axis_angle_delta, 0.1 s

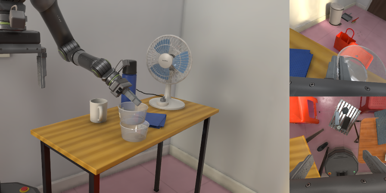R 600 4 290, 0 0 -100, 0 -100 0, 110. L 460 496 135, 72 38 -58, 53 -84 11, 4. Camera 1199 -149 436, -71 65 -27, 66 75 6

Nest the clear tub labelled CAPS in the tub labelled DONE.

right position: 0.0 0.0 0.0; rotation: 0.84 -0.54 0.06 0.1
left position: -0.1 1.0 -0.2; rotation: 0.40 0.28 0.87 0.3; gripper: 0.6
